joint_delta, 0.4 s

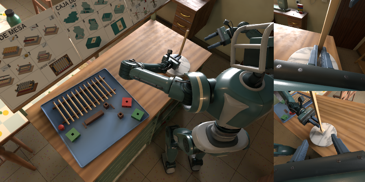R joints 64 41 -58 98 108 -63 -43, 485 -41 1049, 2 82 -57, 100 -3 0, 67. L joints 83 59 -123 114 -71 -22 -35, 487 124 933, 65 -72 -26, -74 -67 0, 11. Torso joints 412. Base. Camera -382 544 1916, 53 -10 -84, -11 -99 4

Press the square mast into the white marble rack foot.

L488496502492487495508489 B500500500
